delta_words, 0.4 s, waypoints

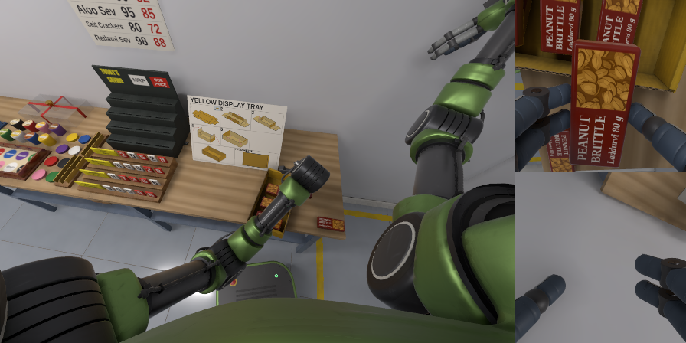R 566 298 614, -29 89 34, -90 -14 -40, 55, tips 0 -37 145, 12 36 146, -12 35 147. L 155 639 318, 0 100 1, 28 -1 96, 40, tips 0 29 145, 12 -28 146, -12 -28 146. Base. Camera 769, 0 85 53, 100 0 0

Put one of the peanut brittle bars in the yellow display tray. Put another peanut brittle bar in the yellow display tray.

R right 0 open 1t500500500i500500500m500500500 L left 90 down 23 near 31 cw 4 close 15t500487496i500511497m500511497 B500500500
